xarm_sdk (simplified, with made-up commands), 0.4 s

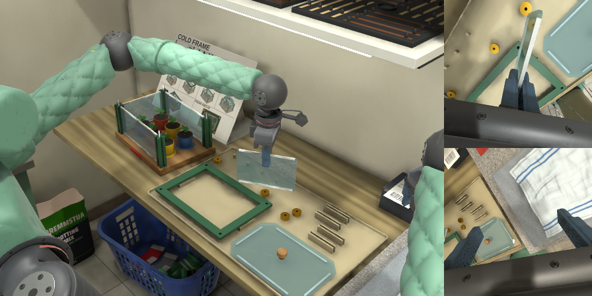R 679 -558 308, 31 14 -94, -27 -94 -23, 110. L 731 -85 174, 2 0 -100, -84 -54 -2, 3. Base. Camera -43 -835 920, 53 64 -55, 77 -64 0
right.set_servo_cartesian([679.0, -558.4, 308.1, -166.0, -14.8, -19.6])
right.set_gripper_position(850)
left.set_servo_cartesian([731.1, -85.0, 173.7, -179.1, -0.4, -57.4])
left.set_gripper_position(25)
base.move(0.0, 0.0, 0.0)

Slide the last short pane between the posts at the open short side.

right.set_servo_cartesian([678.9, -558.2, 308.2, -166.0, -14.8, -19.5])
left.set_servo_cartesian([723.7, 12.3, 195.9, -179.5, -0.1, -39.7])
left.set_gripper_position(1)
base.move(0.0, 0.1, 0.0)
